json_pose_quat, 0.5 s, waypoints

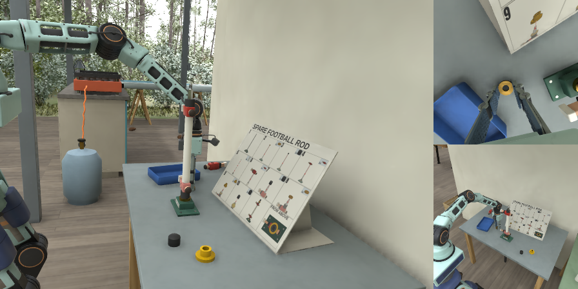R 655 10 25, 0 0 -100, -24 -97 0, 34. Base. Camera 312 -1081 453, 36 90 -23, 93 -35 7
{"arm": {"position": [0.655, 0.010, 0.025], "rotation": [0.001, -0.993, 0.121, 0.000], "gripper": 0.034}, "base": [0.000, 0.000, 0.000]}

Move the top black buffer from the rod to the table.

{"arm": {"position": [0.655, 0.010, 0.023], "rotation": [0.000, -0.993, 0.121, 0.001], "gripper": 0.056}}
